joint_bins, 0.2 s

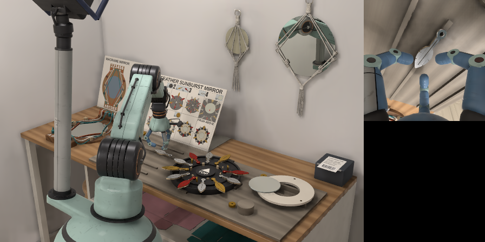R joints -32 55 63 -6 56 -148, 525 347 50, 0 -1 -100, -100 -6 0, 42, tips 0 -29 133, 25 14 133, -25 14 132. Torso joints 259. Base. Camera -857 -932 950, 71 59 -38, 64 -77 -2

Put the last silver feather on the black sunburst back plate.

128 128 128 128 128 128 75 128 128 128 128 128 128 128 128 128 128 128 128 128
